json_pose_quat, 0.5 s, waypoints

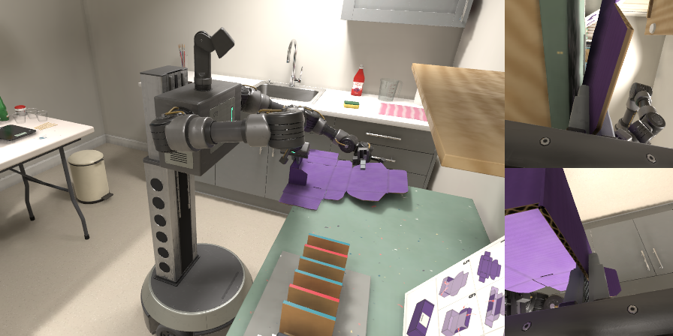R 402 145 914, 0 59 -81, -100 0 0, 3. L 666 252 884, 6 -100 1, -19 0 98, 3. Base. Camera 651 -1079 1491, -30 84 -45, 93 36 5
{"right": {"position": [0.402, 0.145, 0.914], "rotation": [0.219, -0.672, 0.673, 0.219], "gripper": 0.003}, "left": {"position": [0.666, 0.252, 0.884], "rotation": [0.705, 0.702, -0.048, 0.090], "gripper": 0.003}, "base": [0.000, 0.000, 0.000]}

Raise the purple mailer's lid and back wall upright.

{"right": {"position": [0.409, 0.132, 0.914], "rotation": [0.217, -0.672, 0.674, 0.218], "gripper": 0.000}, "left": {"position": [0.645, 0.238, 0.939], "rotation": [0.670, 0.655, -0.227, 0.263], "gripper": 0.000}}
